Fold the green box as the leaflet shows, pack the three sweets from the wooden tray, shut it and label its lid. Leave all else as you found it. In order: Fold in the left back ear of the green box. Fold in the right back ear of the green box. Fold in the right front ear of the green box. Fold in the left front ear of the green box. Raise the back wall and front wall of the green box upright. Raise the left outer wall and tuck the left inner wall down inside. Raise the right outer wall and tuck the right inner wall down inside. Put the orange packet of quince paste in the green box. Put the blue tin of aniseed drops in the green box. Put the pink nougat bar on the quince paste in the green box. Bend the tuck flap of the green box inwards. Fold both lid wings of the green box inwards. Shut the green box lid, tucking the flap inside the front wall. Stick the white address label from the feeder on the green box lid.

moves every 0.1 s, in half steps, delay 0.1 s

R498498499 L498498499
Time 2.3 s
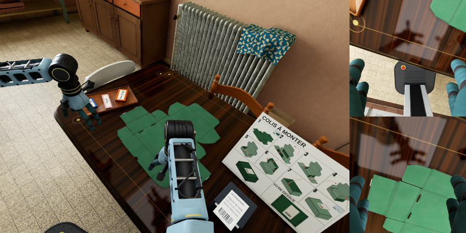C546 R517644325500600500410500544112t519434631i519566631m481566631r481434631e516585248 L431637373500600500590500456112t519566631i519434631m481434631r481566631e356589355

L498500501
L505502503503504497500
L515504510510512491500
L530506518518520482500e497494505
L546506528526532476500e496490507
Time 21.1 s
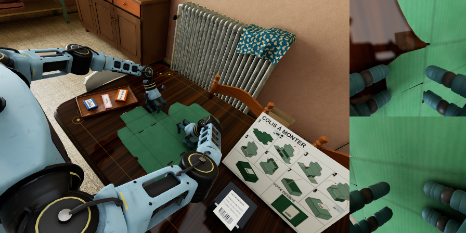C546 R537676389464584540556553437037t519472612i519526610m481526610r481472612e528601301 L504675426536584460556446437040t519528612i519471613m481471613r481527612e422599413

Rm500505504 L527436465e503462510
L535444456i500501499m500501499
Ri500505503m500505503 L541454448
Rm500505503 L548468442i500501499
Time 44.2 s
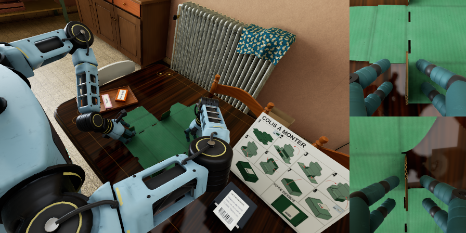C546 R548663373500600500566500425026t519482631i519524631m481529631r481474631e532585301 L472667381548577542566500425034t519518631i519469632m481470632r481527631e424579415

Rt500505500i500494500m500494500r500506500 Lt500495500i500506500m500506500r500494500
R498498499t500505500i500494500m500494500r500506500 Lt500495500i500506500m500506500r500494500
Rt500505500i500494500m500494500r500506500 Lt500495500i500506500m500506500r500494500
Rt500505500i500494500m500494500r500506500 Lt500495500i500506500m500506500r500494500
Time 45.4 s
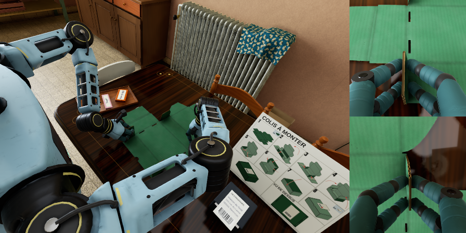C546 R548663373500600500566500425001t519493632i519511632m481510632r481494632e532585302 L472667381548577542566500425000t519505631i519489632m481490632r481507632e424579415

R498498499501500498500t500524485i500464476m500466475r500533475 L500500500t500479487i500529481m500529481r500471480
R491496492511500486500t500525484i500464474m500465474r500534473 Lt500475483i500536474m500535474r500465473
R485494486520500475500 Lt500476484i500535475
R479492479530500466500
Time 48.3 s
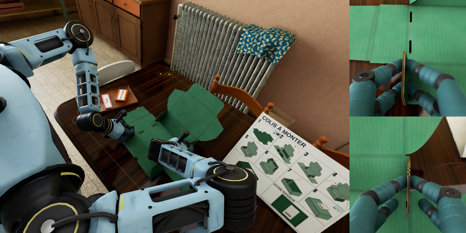C546 R538664364557564551566500425000t519495631i519508631m481524630r481478631e539583285 L472667381548577542566500425000t519503630i519491631m481492631r481504630e424579415

hold
R494500493492500509500 L505496503493500511500
R488500489484502517500 L511492507483502522500
R485502486478502525500 L518490511474504531500e466460512
R482502482477504528500 L520488513470504534500e457468517
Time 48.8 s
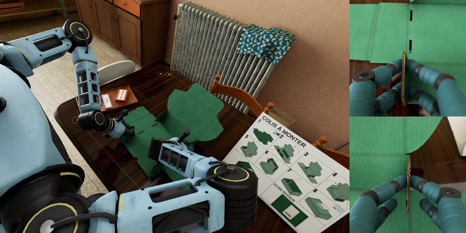C546 R538664364556566550566500425000t519495631i519508631m481525630r481476631e540582284 L472667382546579541566500425000t519503630i519491631m481492631r481504630e423577416

R482504482476504530500 L522490512468502534500e457486517
R481506485474502531500 L523490514466500535500e464500513
R483508484474502531500 L523492514467500537500
R483510484474500531500 L523494516467500537500
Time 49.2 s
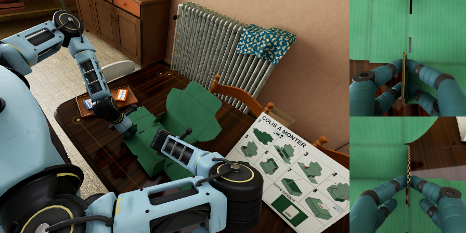C546 R535664361546580538564500424000t519495631i519508631m481525630r481476631e540578284 L475665384529592526564501424000t519503630i519491631m481492631r481504630e417573418

R485512486474500533500 L525496515467500537500
R485512486474500533500 L525498515467500537500
R486512487474500533500 L525500515467500537500
R486514487476500530500 L523502514467498537500
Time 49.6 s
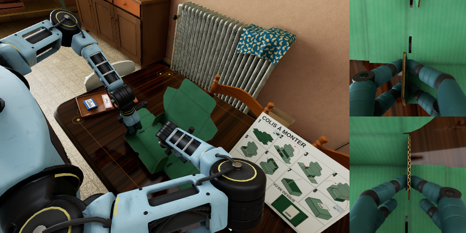C546 R532665359534590528564500424000t519495631i519508631m481525630r481476631e540576284 L477664386512599512564501423000t519503630i519491631m481492631r481504630e417573418

R486520487486500517500 L523504514467498537500i500535475m500535474r500468476
R483524486499500502500 L522506512468498534500
R486524487505500494500 L517506508476500524500
Re498502507
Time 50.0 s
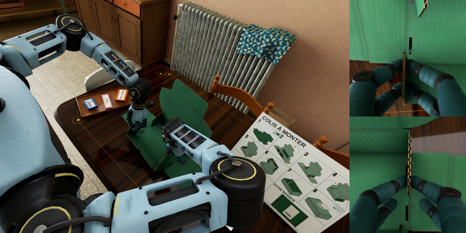C546 R530667357523595519565500424000t519496631i519508631m481525630r481476631e540576284 L480664388490599493564501423000t519503630i519491631m481492631r481504630e422576416

hold
R499506496
hold
hold
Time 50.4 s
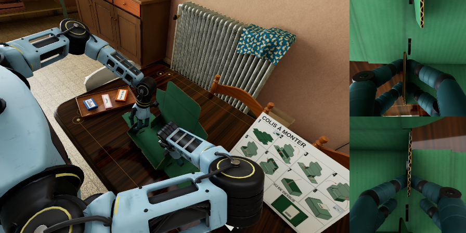C546 R528668356526594522565500424000t519496631i519508631m481525630r481476631e540576285 L481665389484598487564500423000t518503630i519491631m481492631r481504630e424578416

Lt500479488m500519489r500486492
Lm500494499r500507500
Lm500494499
Lt500478487m500494499r500506499
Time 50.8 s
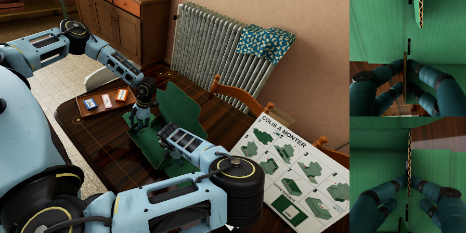C546 R529668356526594522565500424000t519495631i519508631m481525630r481476631e540576285 L482665389484598487564500423000t518503630i519491631m481489630r481506630e424578416

Lm500493500r500508501
Lm500494501r500509502
Lm500497501r500506502
hold
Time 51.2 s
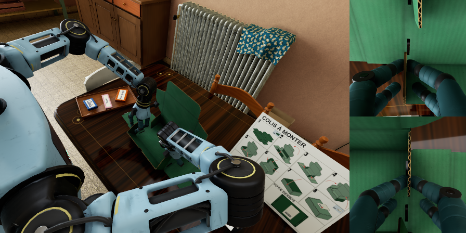C546 R529668356526594522565500424000t519495631i519508631m481525630r481476631e540576285 L482665389485598487564500423000t518503630i519491631m481482630r481516631e424578416

hold
L503510503506502492500
R499504498499502502500 L508518506514502485500
R499506496 L511524507518504478500
L511528507522502475500
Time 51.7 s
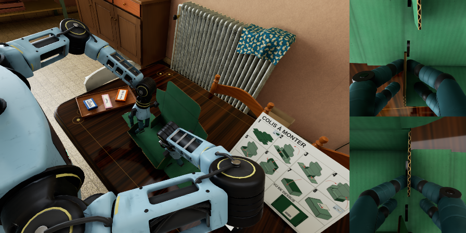C546 R529668356526594522565500424000t519495631i519508631m481525630r481476631e540576285 L482665389486598488564500423000t518503630i519491631m481481631r481517632e423578416

R499506496498502501500 L509532508521502473500e496490501
R499506496498504501500 L506534507521502473500e498494501
L506532505516502477500
L505530503510502485500
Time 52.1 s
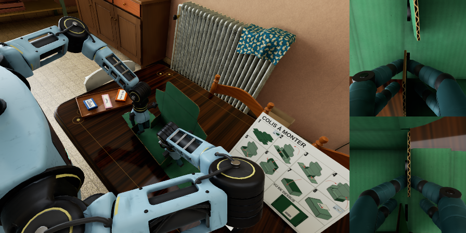C546 R528669356526594521564500423000t519495631i519508631m481525630r481476631e540576285 L484669391499600500563501423000t518503630i519491631m481481631r481517632e423576416

L505526503499500498500
L504520505493500511500
L503514503489500514500
hold
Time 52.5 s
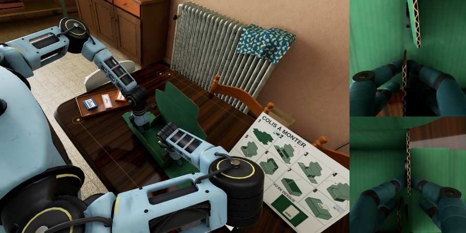C546 R528669356526594521563500422000t519495631i519508631m481525630r481476631e540576285 L485673392505600504563500422000t518503630i519491631m481481631r481517632e423578416

hold
hold
hold
hold
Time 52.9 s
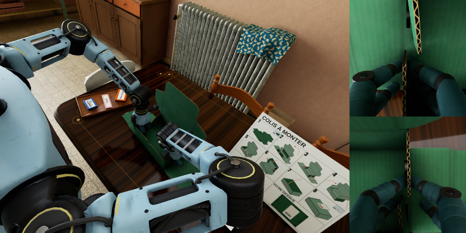C546 R528669356526594521563500422000t519495631i519508631m481525630r481476631e540576285 L486673392501600501563500422000t518503630i519491631m481481631r481517632e424579416

Rm500494502r500508501
Rm500488498r500514496
Rm500487497r500514496
Rm500486496r500514495
Rm500488497r500512496
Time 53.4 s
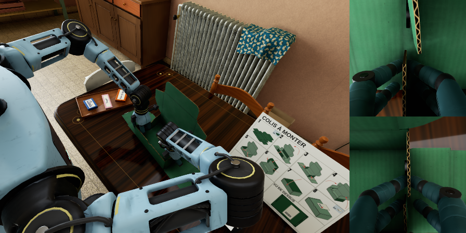C546 R528669356526594521563500422000t519495631i519508631m481514629r481489629e540576285 L486673392501600501563500422000t518503630i519491631m481481631r481517632e424579416

Rm500489497r500511496
Rm500489496r500511496
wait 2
Lt500488494i500520490
L498504499t500499500i500501500
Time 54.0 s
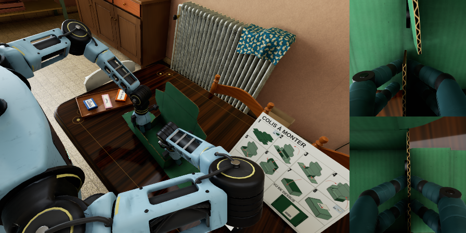C546 R528669356526594521563500422000t519495631i519508631m481509629r481494628e540576285 L486673392501600501563500422000t518503630i519491631m481481631r481517632e424579416

Lt500502500i500498500m500498500r500502500
Lt500504500i500496500m500495500r500505500
Lt500516500i500491499m500489500r500510500
Lt500529499i500478499m500480500r500519499
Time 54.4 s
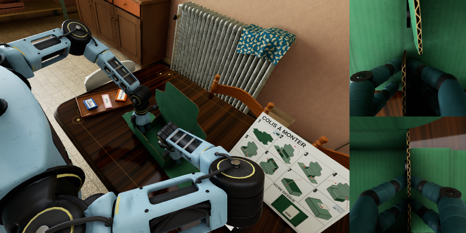C546 R528669356526594521563500422000t519495631i519508631m481509629r481495628e540576285 L485674392501600501563500422004t518507631i519487631m481478631r481520632e424579416

Lt500523500i500482500m500485500r500513499
Lt500512500m500494500r500505499
Li500496500m500503500
hold
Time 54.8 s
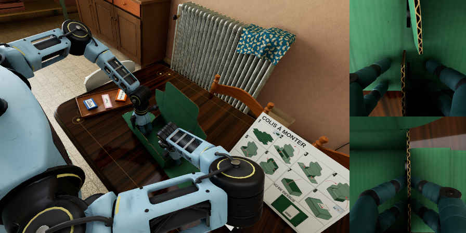C546 R528669356526594521563500422000t519495631i519508631m481509629r481495628e540576285 L485674392501600501563500422047t518532631i519469631m481464631r481533631e424579416

hold
L499498498
L502478499503500497500
L506444505508500491500
L509414508511500486500
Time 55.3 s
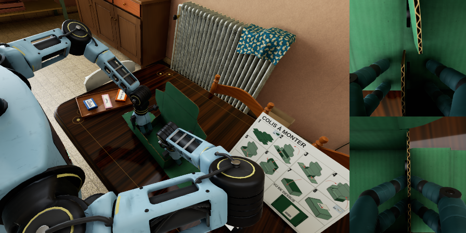C546 R528669356526594521563500422000t519495631i519508631m481509629r481495628e540576285 L486673392501600501563500422048t518532631i519468631m481467631r481533631e424579416

L509394510512500484500
L503396524509500481500
L491410548502502479500
L474434581491504476500e390482528
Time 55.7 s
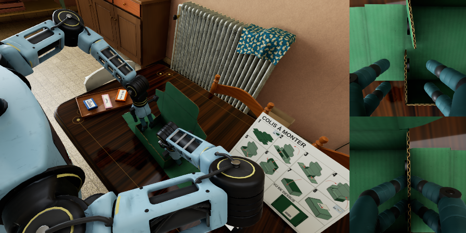C546 R528669356526594521563500422000t519495631i519508631m481509629r481495628e540576285 L487659394510599507563499422048t518532631i519468631m481467631r481532631e419571417

L458460606480506475500e364502527
R502496499503500503500 L446480622474506474500
R504482499509498508500 L442492628471506473500
R508468500514496511500 L440496630471506473500
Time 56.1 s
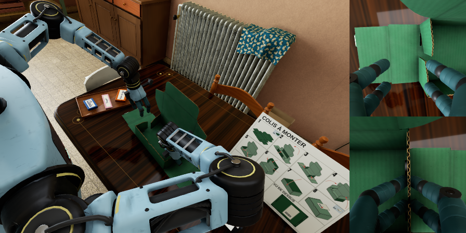C546 R528669356526594521563500422000t519495631i519508631m481509629r481495628e540576285 L482650408523597499560485421048t518532631i519468631m481467631r481532631e399569421

R510458499519496513500 L441496632471508473500
R512456499520494513500 L442500630471508473500
R512454499521494515500 L445506625471508473500
R513456500519494515500 L458516604474508474500
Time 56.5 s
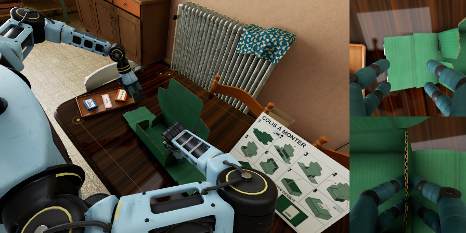C546 R530664356520594528564509424000t519495631i519508631m481509629r481494628e541574277 L475650426535592484554466423048t518532631i519468631m481467631r481532631e382576421

R511456501519496515500 L475528576477506478500
R513456500521496515500 L489538549480506481500
R512458499521496515500 L498542530482504482500
R510464497517496514500 L499536519486504487500
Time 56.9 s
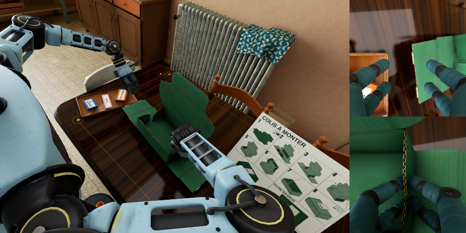C546 R531657357512592538565522427000t519495631i519508631m481509628r481494628e542573268 L468652442545583469545448428048t518532631i519468631m481467631r481532631e382582421

R506476498511496509500 L500524508491502492500
hold
hold
hold
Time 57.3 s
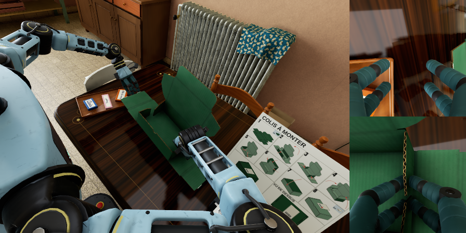C546 R533652357505589546565532431000t519495631i519508631m481509628r481494628e542573262 L468658445550577461540439431048t518532631i519468631m481467631r481532631e386586421

hold
hold
hold
R497500497
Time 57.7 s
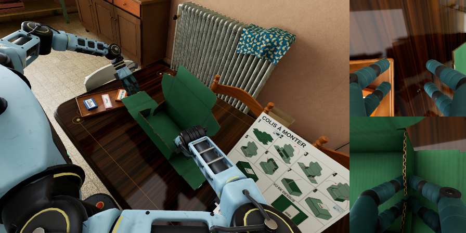C546 R533652357505589546565532431000t519495631i519508631m481509628r481494628e542573262 L468658445550577461540439431048t518532631i519468631m481467631r481532631e386586421

hold
hold
R499498496
R499498496
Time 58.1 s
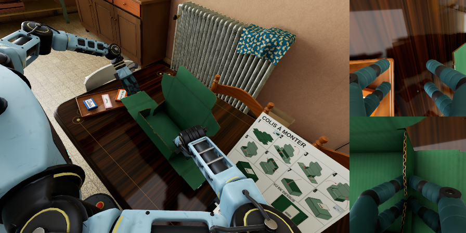C546 R532652357505589546565532431000t519495631i519508631m481509628r481494628e542573262 L468658445550577461540439431048t518532631i519468631m481467631r481532631e386586421

hold
hold
L514504485498500499500
L528508475494500495500e523502501
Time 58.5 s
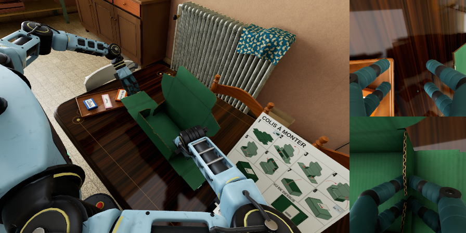C546 R532652357505589546565532431000t519495631i519508631m481509628r481494628e542573262 L469658445550577461540439431048t518532631i519468631m481467631r481532631e386586421

L536510466492502494500e527506500
R499502498 L535508465491502492500
R498516501494502495500 L526510469491502492500
R496532501486504489500 L517512474
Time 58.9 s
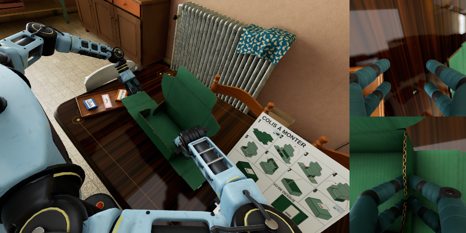C546 R533652357505589546565532431000t519495631i519508631m481509628r481494628e542572262 L474660441552574458538436434048t518532631i519468631m481467631r481532631e389587422

R493546504480506483500 L515514479496502495500t501500500
R491552505478506482500 L515516479497502497500
R493554506477506480500 L517516474497502497500
R493554504478506482500e491510582 L521514471497500497500
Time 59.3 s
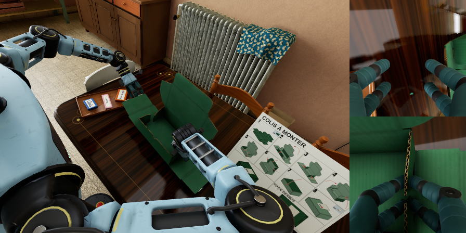C546 R532658357512592538565522427000t519495631i519508631m481509629r481494628e542574269 L476662438554572456536433435047t519531631i519468631m481467631r481532631e390589421

R493554504475508480500 L522514468497500497500t500502500
R493552504478506482500 L522510468
R493538504483504486500 L521492465500500500500
L519470459506500505500
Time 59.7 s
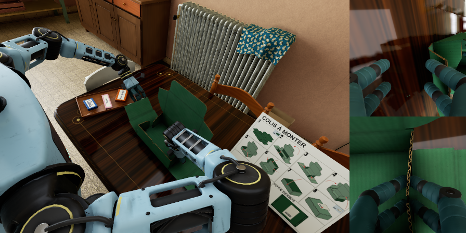C546 R532667358523594525564505423000t520495631i519508631m481509629r481495628e540575282 L480664434555570454534431436047t519531631i519468631m481467631r481532631e392591421

L522452456512498507500t499502501
L526446453517496509500
L530446452519496509500
L533448451522496510500t500501500
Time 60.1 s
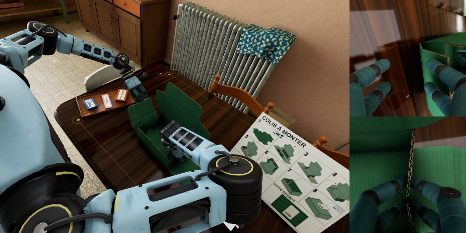C546 R531669358527594522564500423000t520495631i519508631m481509629r481495628e539576286 L484658427553575459538436433048t518533632i519468631m481467631r481532631e390586422

L537452449523496508500
L541458448527494507500
L544466445528494502500
L546472443532494501500e539442497
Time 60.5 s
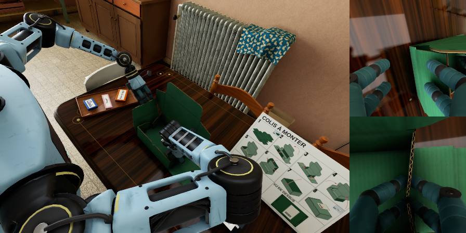C546 R531669358527594522563500423000t520495631i519508631m481509629r481495628e539576286 L489651419550582471543448426048t518532631i519468631m481467631r481532631e391579422

L546482443535492500500e548442494
L544492443539490499500e556448492
L539500449542486500500t500501499e562464490
L536506454544484500500e566480489
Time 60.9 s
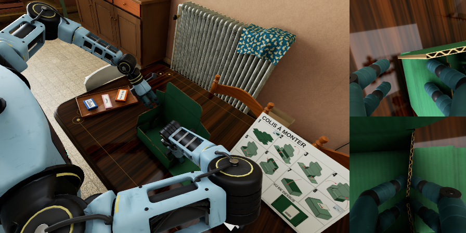C546 R531669358527594522563500423000t519495631i519508631m481509629r481495628e539577285 L496649411551586490546463419048t518533631i519468631m481467631r481532631e398570422

L532512461544482502500e573494487
L531520464544480502500t500499500r500503501
L528530467544478502500
L525540472544478500500r500505502
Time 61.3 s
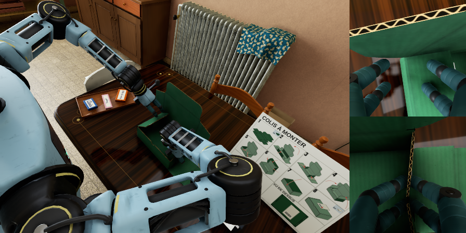C546 R531669358527594522564500423000t520495631i519508631m481509629r481495628e539577286 L501651406549586515554483418048t518533631i519468631m481467631r481528630e409568420

L520552477540482494500r500507502
L514558483534486488500
L507548489524490489500r500506501
L503530495514494492500
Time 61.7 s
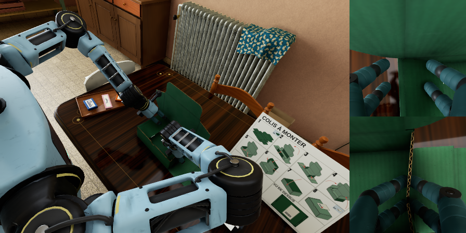C546 R531669358527594522564500423000t519495631i519508631m481509629r481495628e539576286 L504658403549579536561498421048t518532631i519468631m481467631r481534632e421573417

hold
Lr500500499
Lr500499500
Lr500498500
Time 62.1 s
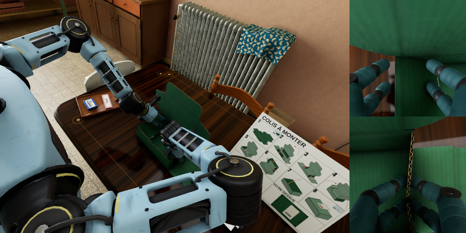C546 R531669358527594522564500423000t519495631i519508631m481509629r481495628e539576286 L505660402551576540563499422048t518532631i519468631m481467631r481536632e424576415

L496504499t500495501i500505500m500505500r500496500
L492514486498494507500r500495500
L488526474496490514500t500495500i500505500m500505500
L489536476494490521500t500494500i500505500m500505500r500500499
L490540488495492524500t500494500i500501500m500502500r500501500
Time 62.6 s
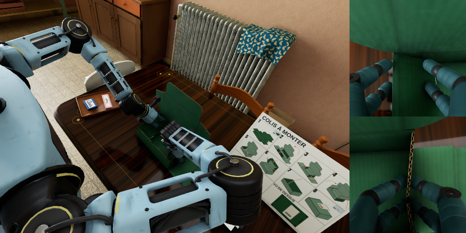C546 R531669358527594522564500423000t519495631i519508631m481509629r481495628e539576286 L504662400548578540564500423040t518527631i519472631m481472631r481533631e426577415

L494540500495496526500t500495500i500501500m500501500r500501500e531508485
L495538506495498526500t500494499e528506483
L497532509497498524500t500494500
L496524507500498521500t500495500
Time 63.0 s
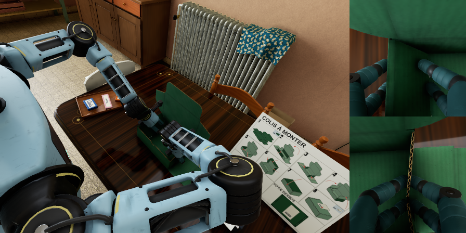C546 R531669358527594522564500423000t519495631i519508631m481509629r481495628e539576286 L503668399536584540566506425034t518520631i519471632m481472632r481535631e430578412

L494516508t500497499i500508498m500508498r500493499
Lt500497498i500510497m500510497r500491498
L493504506499500502500t500496499i500510498m500511498r500490499
L495500506496500499500t500495499r500493499
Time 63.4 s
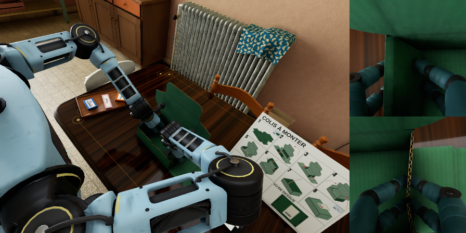C546 R531669358527594522564500423000t519495631i519508631m481509629r481495628e539576286 L502671400529587540566512426024t519516630i519476630m481477630r481530630e433579411

Lt500494499i500508499m500507499r500494500
Lt500492497i500509498m500507498r500493498
Lt500490497i500509498m500508498r500492498
Li500511497m500509497r500491498
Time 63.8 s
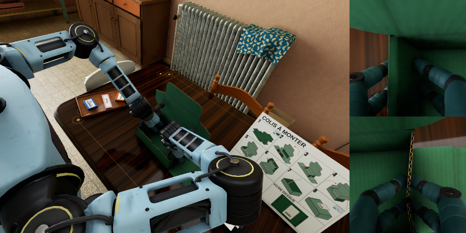C546 R531669358527594522564500423000t519495631i519508631m481509629r481495628e539576286 L502671401529588538566510426019t519515630i519479630m481481630r481524630e432579411

Lt500490496i500512496m500511496r500492498
Lt500490496i500514496m500512496r500491498
Lt500489495i500515495m500513495r500490497
Li500516495m500514495r500489497
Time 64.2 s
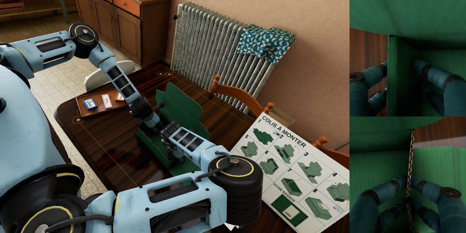C546 R531669358527594522564500423000t519495631i519508631m481509629r481495628e539576286 L502671401529588538566510426018t519513630i519480630m481482630r481522630e431579411

Lt500488495i500517494m500515494r500488496
Lt500487495i500518494m500517494r500487496
L500500500i500519493m500517493r500486496
Lt500487494i500520492m500518492r500488495
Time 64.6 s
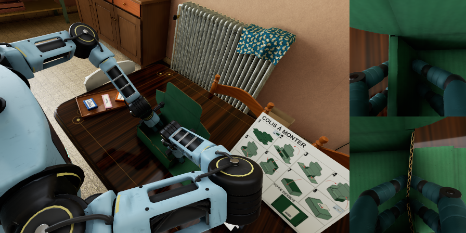C546 R531669358527594522564500423000t519495631i519508631m481509629r481495628e539576286 L502671401529588538566510426014t519512629i519481630m481484630r481519629e431579411

Li500520492m500518492r500490496
R499506496 Lt500488494i500518492m500517492r500491496
Lt500488494i500517492
Lt500488494r500491496
